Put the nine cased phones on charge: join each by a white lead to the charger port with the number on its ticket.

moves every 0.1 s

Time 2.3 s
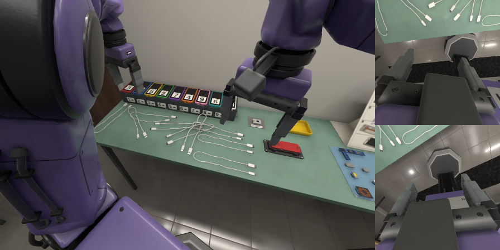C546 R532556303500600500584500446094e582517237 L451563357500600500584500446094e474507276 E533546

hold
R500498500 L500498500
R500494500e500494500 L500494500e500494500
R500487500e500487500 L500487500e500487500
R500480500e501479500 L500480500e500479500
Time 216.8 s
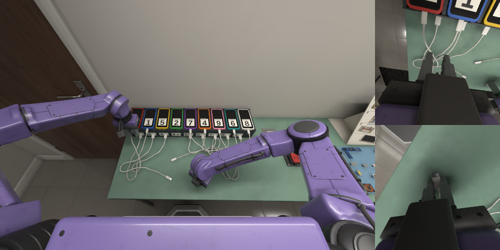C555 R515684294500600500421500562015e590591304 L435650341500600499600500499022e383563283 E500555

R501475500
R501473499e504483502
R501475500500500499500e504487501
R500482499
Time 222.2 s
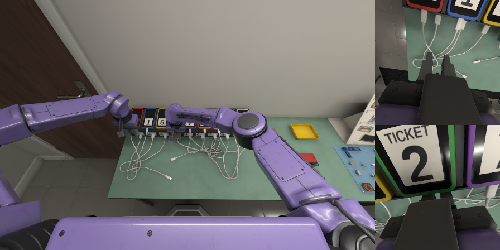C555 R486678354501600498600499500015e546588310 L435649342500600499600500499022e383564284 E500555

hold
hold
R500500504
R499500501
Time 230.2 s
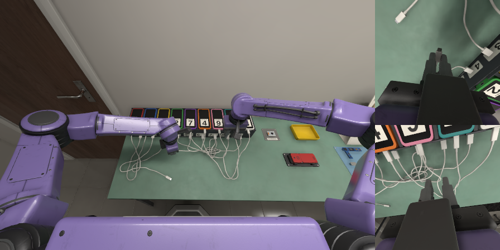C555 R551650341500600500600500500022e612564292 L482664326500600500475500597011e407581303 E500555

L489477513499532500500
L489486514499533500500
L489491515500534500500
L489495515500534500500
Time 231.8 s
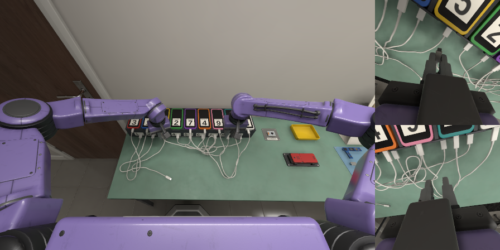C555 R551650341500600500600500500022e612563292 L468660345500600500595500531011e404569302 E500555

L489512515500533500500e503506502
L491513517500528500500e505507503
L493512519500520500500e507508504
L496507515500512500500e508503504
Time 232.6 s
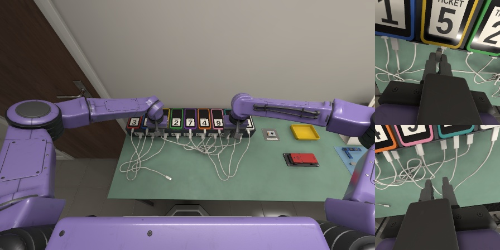C555 R551650341500600500600500500022e612564292 L465665352500600500600500499011e407572303 E500555

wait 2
L499500501
L499499502
L499499504
L499499506
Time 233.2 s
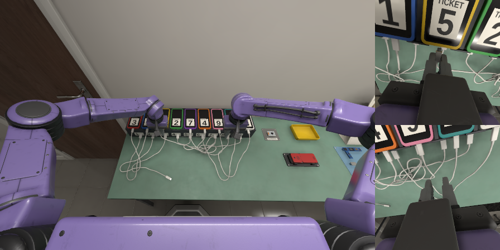C555 R551650341500600500600500500022e612564292 L464665352500600500600500499011e407572303 E500555

L500500508
L500500510
L500499511
L500499512
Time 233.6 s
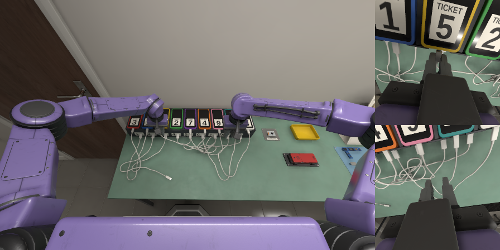C555 R551650341500600500600500500022e612564293 L465665354500600499600500499011e408573305 E500555

L499499512
hold
hold
hold
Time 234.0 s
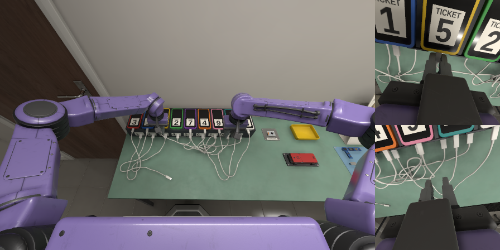C555 R551650341500600500600500500022e612564293 L465665355500600498600500499011e409573305 E500555

L499499504
L499499501
L499499498
L499499497
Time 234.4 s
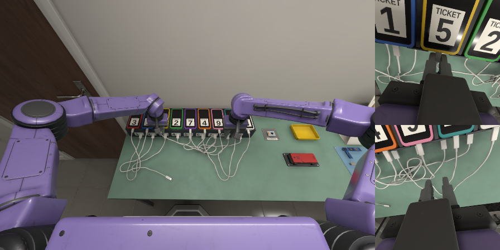C555 R551650340500600500600500500022e612564292 L464665355500600500600500499011e409573304 E500555

hold
L500499497
hold
hold
L500499498500500500510
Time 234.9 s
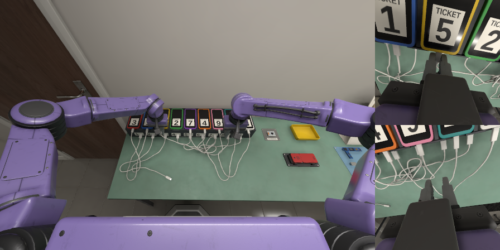C555 R551650340500600500600500500022e612564292 L464665354500600500600500499011e408572304 E500555

L500499498499500500507
hold
L500500499
L500499499
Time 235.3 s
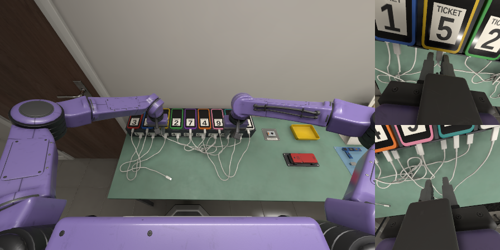C555 R551650341500600500600500500022e612564292 L464664354500600500600500499018e408572304 E500555

L500491499
L500480496500500501513
L502471482
L505466465501500500514
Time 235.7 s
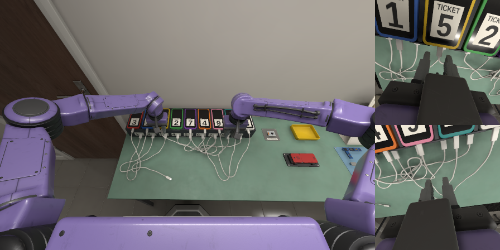C555 R551650340500600500600500500022e612564292 L465660353500600500600500500031e407569303 E500555

L507467451
L507469445500500500506
L506476451
L505482461
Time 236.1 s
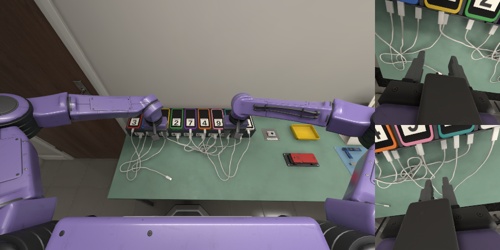C555 R551650341500600500600500500022e612564292 L467650337500600501600500499051e400562299 E500555

L503489476
hold
L501498496
hold
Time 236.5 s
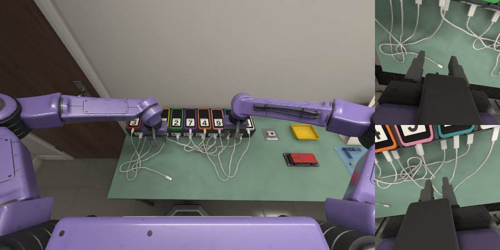C555 R551650341500600500600500500022e612564292 L468647331500600500600500499051e398560297 E500555

hold
hold
L502501503502500499500
L505501508506500498500
L509502515510500496500
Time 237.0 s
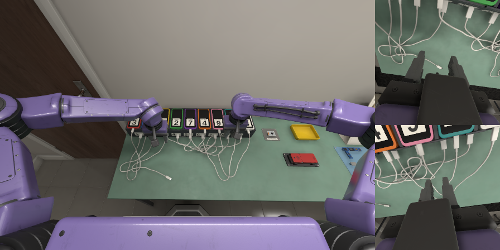C555 R551650341500600500600500500022e612564292 L469647333501600503600499499051e398561297 E500555

L515501522515500494500
L522499528519501490500
L530495532523502487500e500505501
L539490533526504482500e501504501
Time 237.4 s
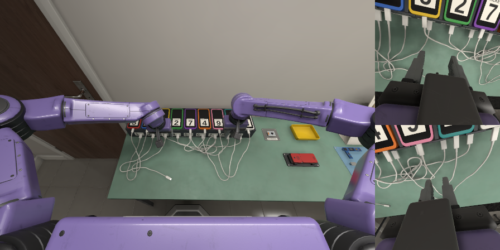C555 R551650341500600500600500500022e612564292 L476647341511597523599489497051e398562297 E500555

L549483530528506478500e501502501
L560476523527509473500e502505502
L569468512525514468500e500506501
L576460496522520465500e500508501
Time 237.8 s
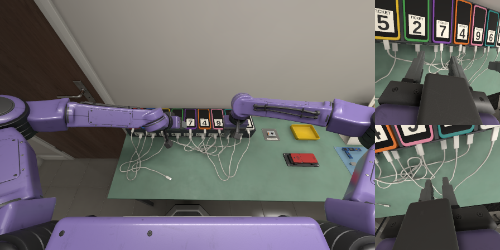C555 R551650341500600500600500500022e612564292 L494640349540579547592465481051e399563298 E500555

L579455477519527463500e498508500
L578451456515534464500e500507501
L572452434511541467500e500507501
L560456415509548473500e498508500
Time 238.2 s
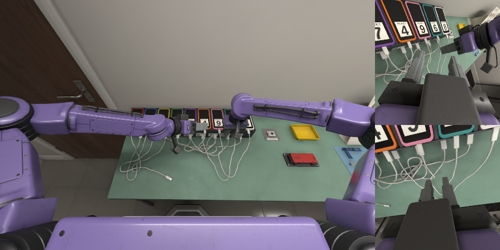C555 R551650341500600500600500500022e612564292 L519625336580548535559441445051e399565299 E500555

L544466400508553480500e498509500
L524478393508556489500e499507500
L504493393509557497500e498506500
L483511399512557507500e499507500
